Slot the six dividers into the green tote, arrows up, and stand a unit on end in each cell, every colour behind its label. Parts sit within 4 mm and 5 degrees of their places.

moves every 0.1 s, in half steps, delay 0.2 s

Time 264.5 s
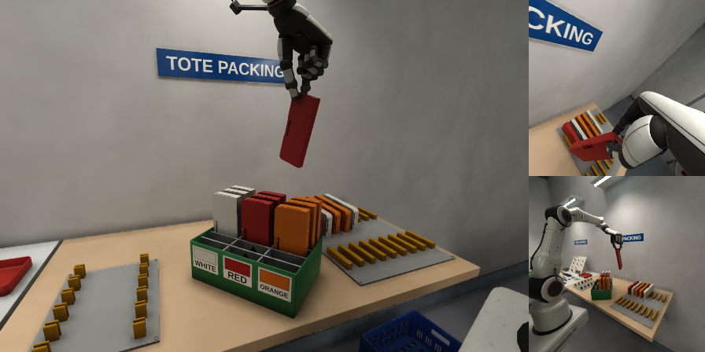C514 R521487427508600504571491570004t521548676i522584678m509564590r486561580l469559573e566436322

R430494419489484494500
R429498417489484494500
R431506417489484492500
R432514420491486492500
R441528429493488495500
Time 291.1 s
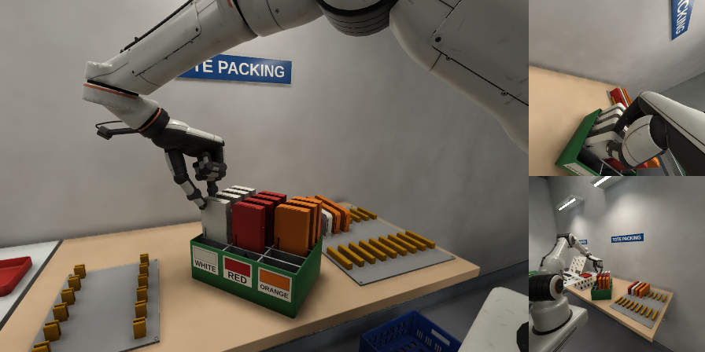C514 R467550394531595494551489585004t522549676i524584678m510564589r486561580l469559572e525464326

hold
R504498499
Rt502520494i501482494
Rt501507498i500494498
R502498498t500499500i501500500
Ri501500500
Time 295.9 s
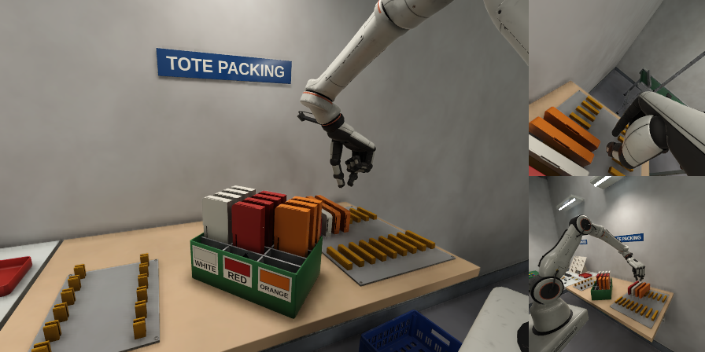C514 R568555452501600499593499537003t521548676i522584678m509562606r486557594l470555585e571447347

R504552499
R500526498502500500500
hold
hold
hold
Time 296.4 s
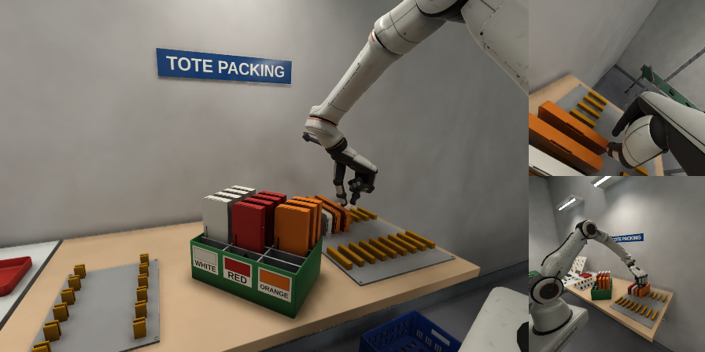C514 R571570454501600500594499535003t521548676i522584678m509562606r486557594l470555585e570453354

hold
hold
R498498498
R497498495
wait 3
R498472498
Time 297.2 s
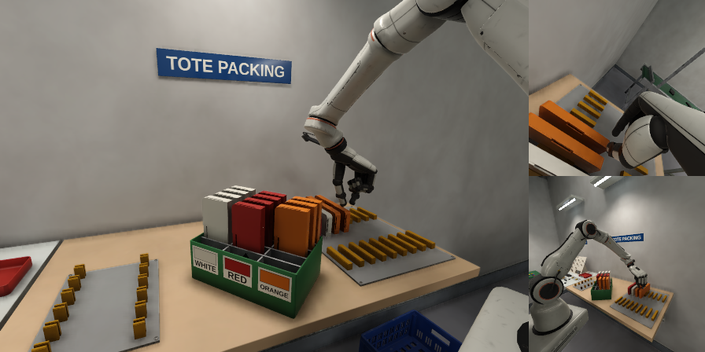C514 R571570453501600500594499535003t521548676i522584678m509562606r486557594l470555585e570453354

R495444495
R484420487500496500500
R473414477500494498500
R461414467500490498500
R450424457498488500500
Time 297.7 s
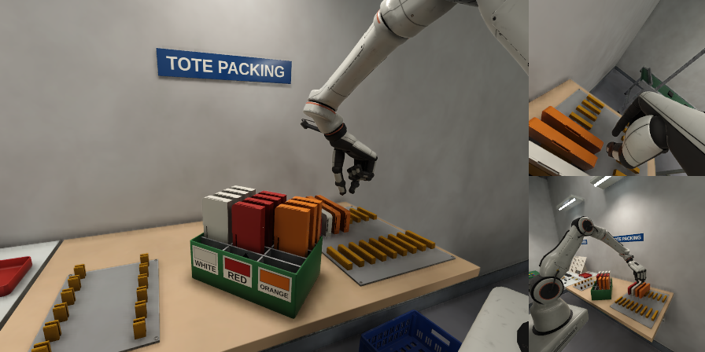C514 R568557452501600501593499536003t521548676i522584678m509562606r486557594l470555585e571449349

R440434449498486500500
R434446446498484498500
R431456442498482498500
R429462441498482498500
R427468439496482497500
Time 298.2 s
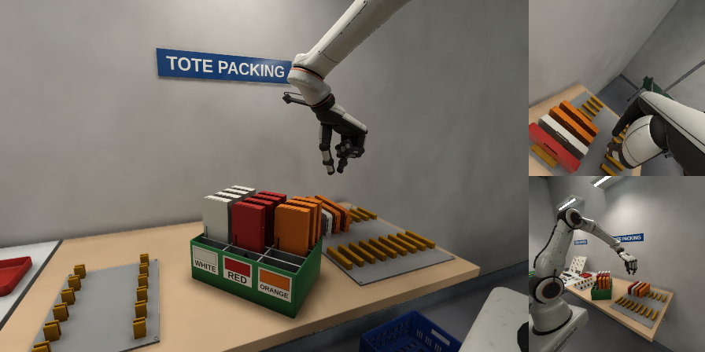C514 R553539439503600501588497548003t521548676i522584678m509562606r486557594l470555585e570440335

R423474438496480499500
R423480436498480500500
R423482436498480500500
R421486436498480500500
R423488438498482500500
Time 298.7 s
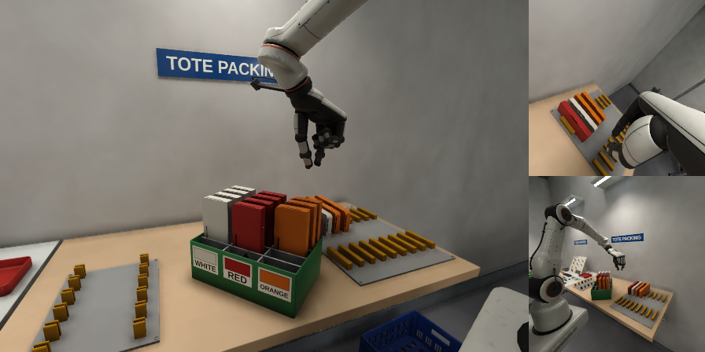C514 R532532423505600501577495564004t521548676i522584678m509562606r486557594l470555585e569436323

R423492436496482497500
R423494436496480497500
R421496436498480500500
R423500438498480502500
R423506438498480500500
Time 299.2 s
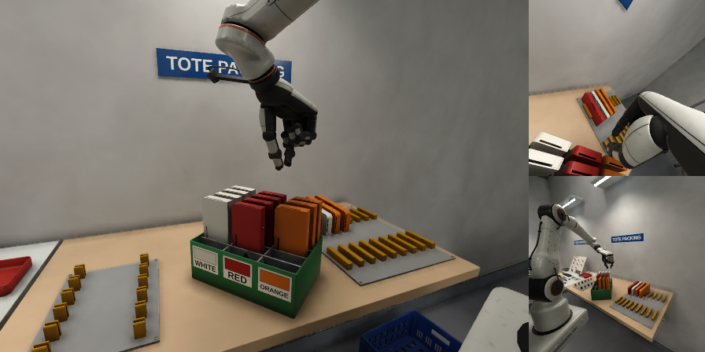C514 R510529406508600501564494577004t521548676i522584678m509562606r486557594l470555585e566435316

R425512439498482500500
R432524444498482500500
R445534454498486500500
R465538470498490502500
R482536485
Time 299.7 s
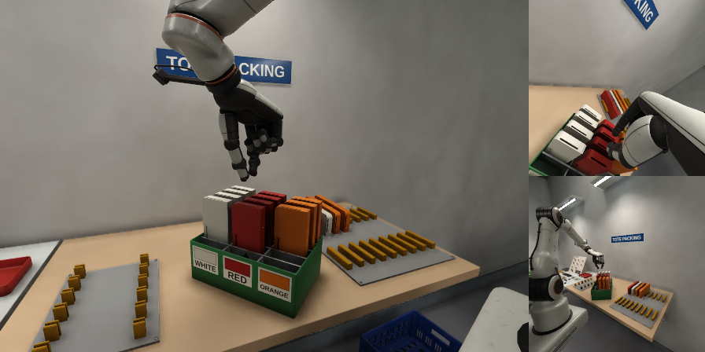C514 R490533389510600502550493587004t521548676i522584678m509562606r486557594l470555585e560436312

R497522495
hold
hold
R504498501
hold
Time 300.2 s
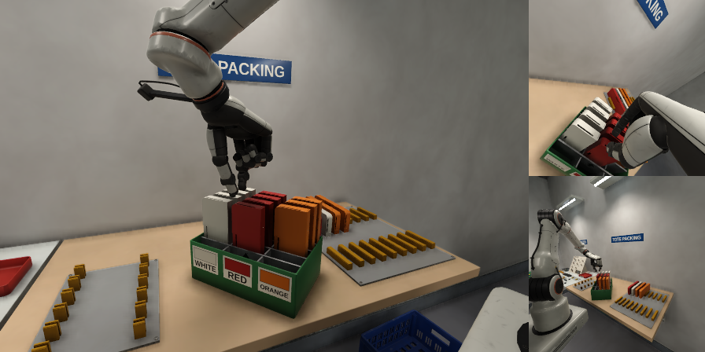C514 R486539386509600502547494588004t521548676i522584678m509562606r486557594l470555585e556437313

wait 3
R504498501
hold
R504498501
R504498501
hold
hold
R504512499t500498500i500502500
R504526499500498500500
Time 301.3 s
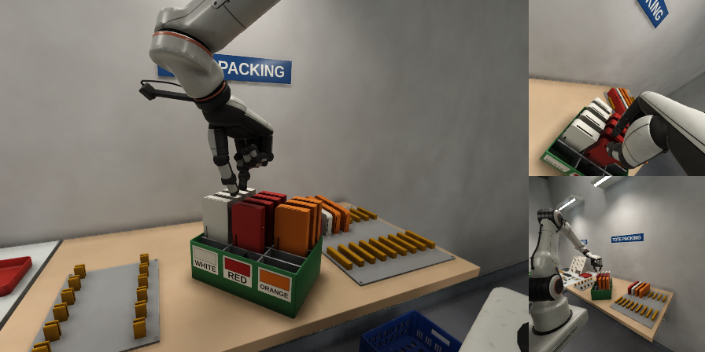C514 R486539387509600502547494588004t521548676i522584678m509562606r486557594l470555585e556437313

R502528500t500499500
R502520500
R502516498
R504514499t500498500i499502500
R502510498
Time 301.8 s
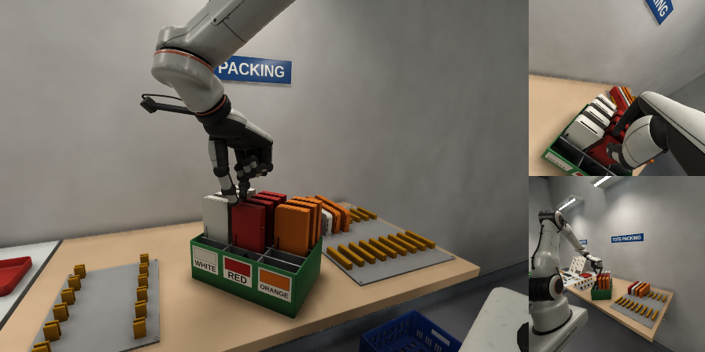C514 R487545387509600502546494588006t521547676i522586678m509562606r486557594l470555585e554438314

R501508496
R499506492
R499506492
R499506494
R501508494
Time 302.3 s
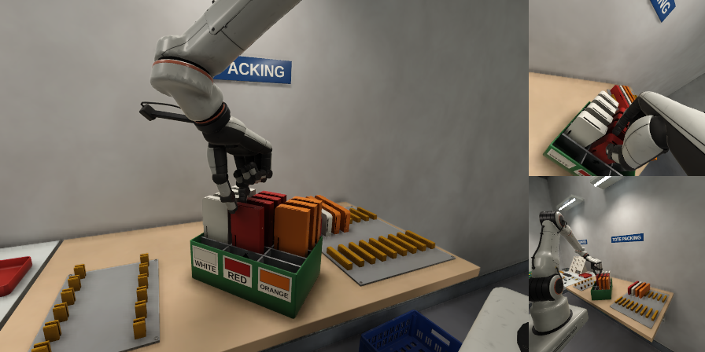C514 R486548386509600502546494588008t521545676i522587678m509562606r486557594l470555585e553439314

R501506496
R501504496
Ri500501500
hold
Rt500503500i500498500
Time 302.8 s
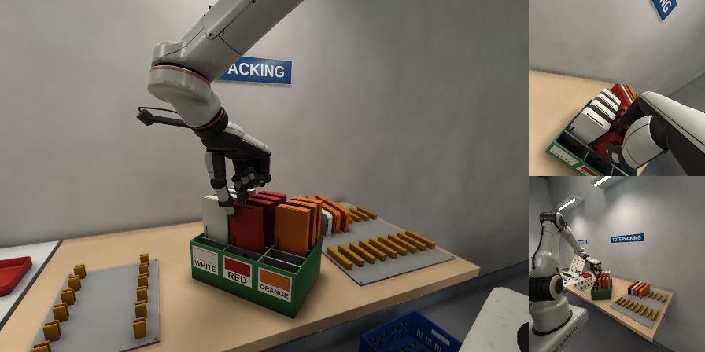C514 R485550384509600502546494588008t521545676i522587678m509562606r486557594l470555585e552439314

Rt500505500i500496500
hold
Rt501504499i501496499l501500499
Rt502513496i502487496m500500496r500501497l501501497
Rt503522492i504478491m500499495r500500496l501501496
Rt503525491i504476490m500500495r500500496l501500496
Ri504475491m500500495r500500496l501501496
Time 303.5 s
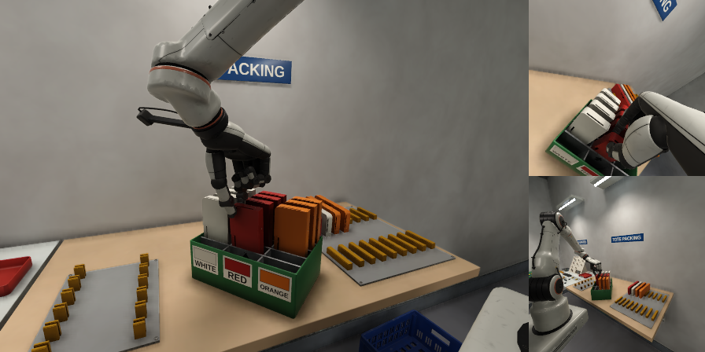C514 R485551384509600502546494588004t521548676i522585678m509562603r486558592l470556583e552439314

Ri504476491m500500496r500500496
Rm500500496r500501496l500501497
Rm500500496r500501496l500500497
R502492500499500496500m500500496r499501496l500501497
R500488500495500491500m500500496r499501496l500501497
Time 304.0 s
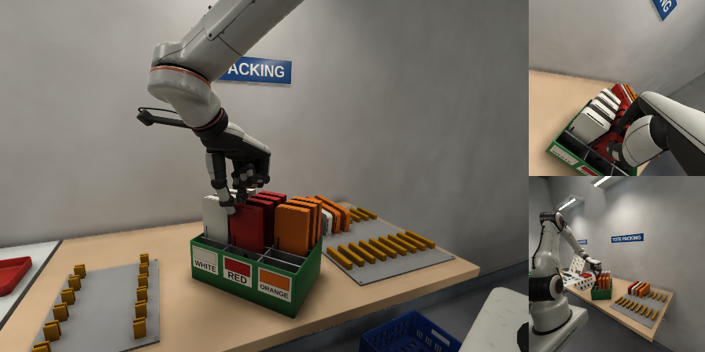C514 R485551384509600502546494588003t521549676i522584678m509562596r486558585l470557577e552439314

R500482500495500491500m500500496l500501497
R502476502497500493500m500501497r500502498l500501498
R502458500
R502442498m500502498r500502499
R502434498
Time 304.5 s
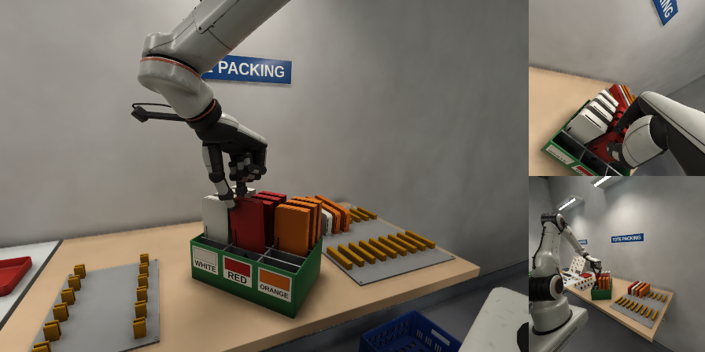C514 R485547384515599499546494589003t521549676i523584678m509563591r486559581l469559573e550440315

R504434501
R504434501
R502436500
R502446500
R502458500
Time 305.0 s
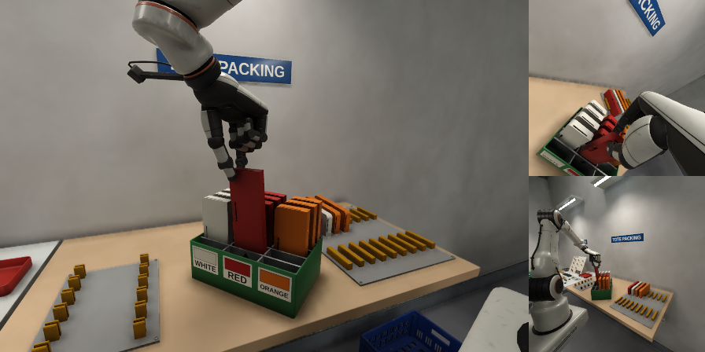C514 R485529384515599499546494589004t521549676i523584678m509565589r486561580l469559573e555438312

R504476501
R504490499
hold
hold
R506504499500502502500
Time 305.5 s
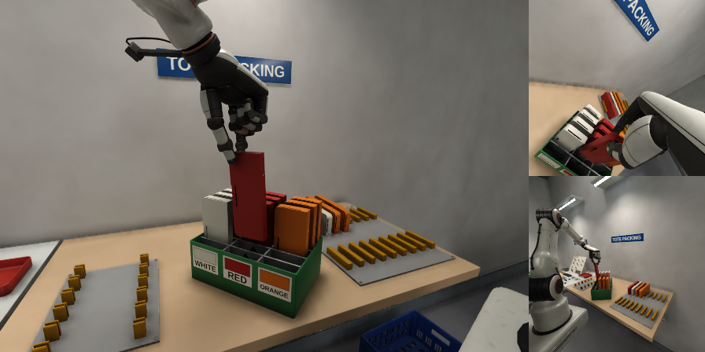C514 R485521384515599499546494589004t521549676i523584678m509565589r486561580l469559573e557437311

R508512499501502506500
R508518499503500507500
R509520497503500505500
R505522497
R502520498
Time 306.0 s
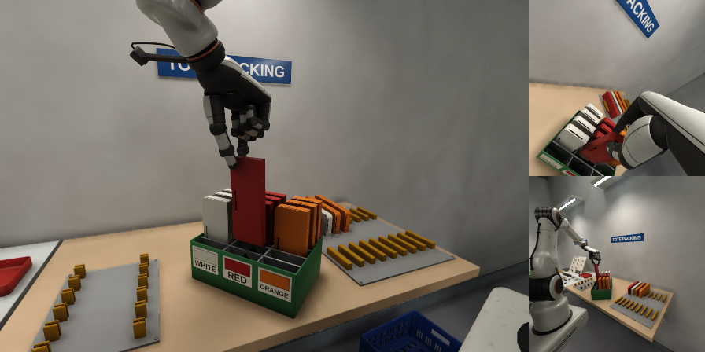C514 R486525384512599500547494588004t521549676i523584678m509565589r486561580l469559573e558436311

R502512500
R504504501
hold
hold
hold
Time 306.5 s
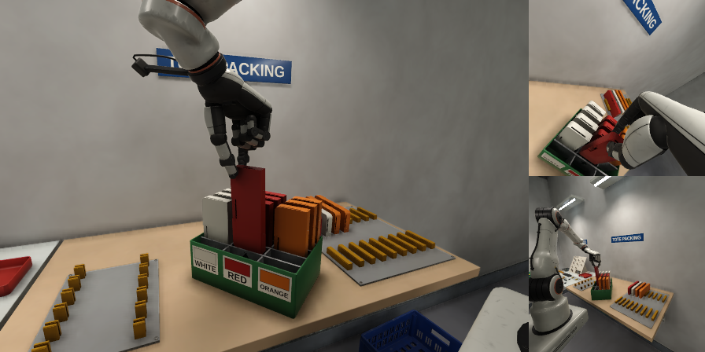C514 R486529384511599500547494588004t521549676i523584678m509565589r486561580l469559573e558436311

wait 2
R502518500
R502540500
R502554500
R502552498
R502548498
R502540498
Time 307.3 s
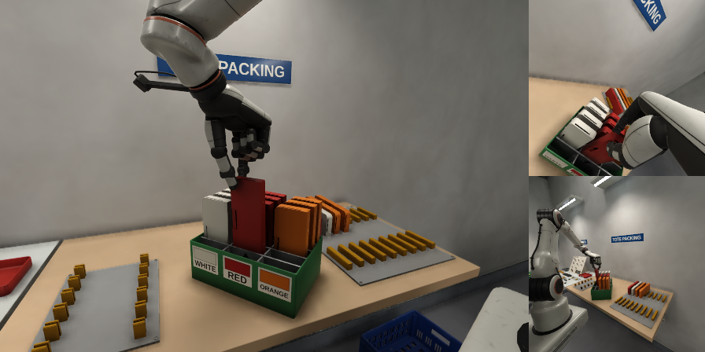C514 R486535384511599500547494588004t521549676i523584678m509565589r486561580l469559573e556437312

R502532500
R504528501
R504520501
R504512499
R502506498
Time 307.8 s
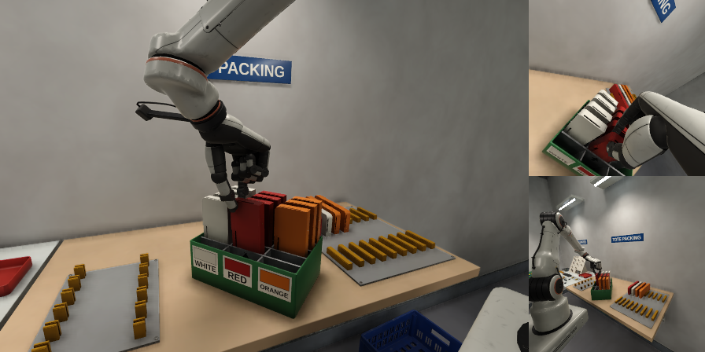C514 R486548384511599500547494588004t521549676i523584678m509565589r486561580l469559573e552439314

R502504498
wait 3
R504498501t502519494i503481493
Rt501506498i501494498
R502498498t500499500i500501500
Ri500499500
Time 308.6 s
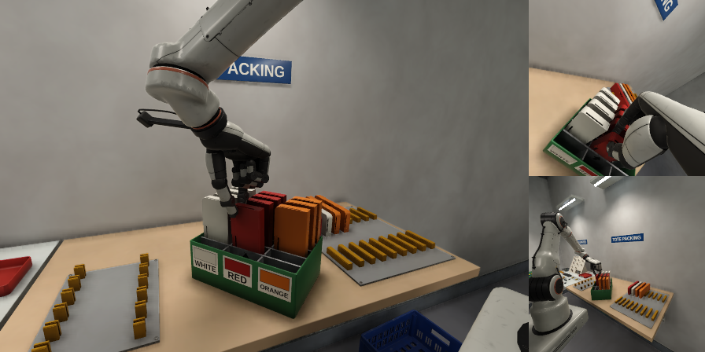C514 R486551384511599501547494588005t521549676i522585678m509565589r486561580l469559573e551440314

Ri500499500
R502498498t500499500i500501500
Rt500498500i500502500
R502498498
Ri499501499
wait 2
R502498498
R502496498
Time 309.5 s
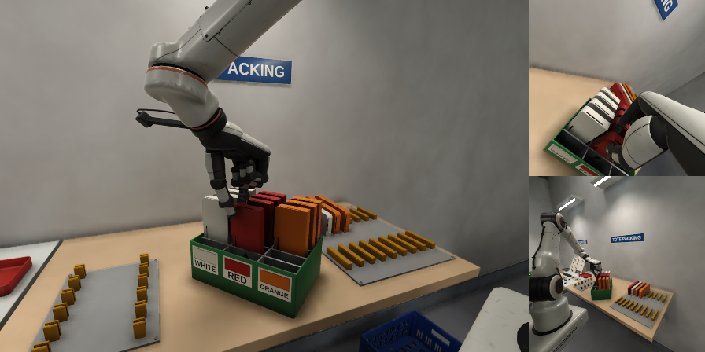C514 R486551384511599501547494588010t521545676i522588677m509565589r486561580l469559573e551440314

R502490498
R502482500
R504482503
R505486505i500500501m500498504r500499502l500498503
R507490507t500499500m500500506r501495505l500496504
R507486505m500500508r500498508l500498507
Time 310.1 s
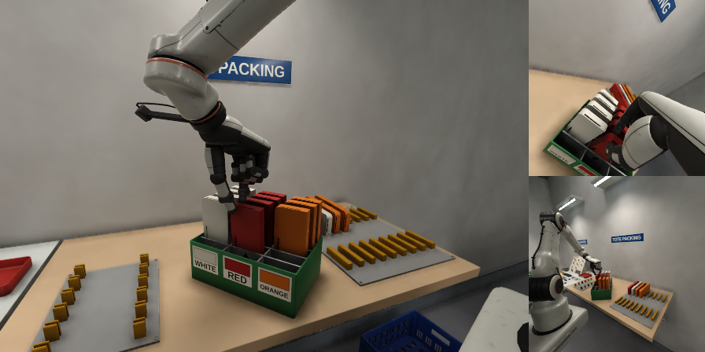C514 R486548384511599501547494588010t521545676i522589677m509564589r486561580l469559573e552439314

R506470503i500500499m499500507r500499506l501499505
R508452503500502500500t500502501i500497500m499498511r499500508l501500507
R522448516500506500500t500502500i500497500
R540456529500510502500t501509497i501489497m500500502r500500501l501500501
R561466547502514502500t500503500i500497500m500500501r500500501l501500501
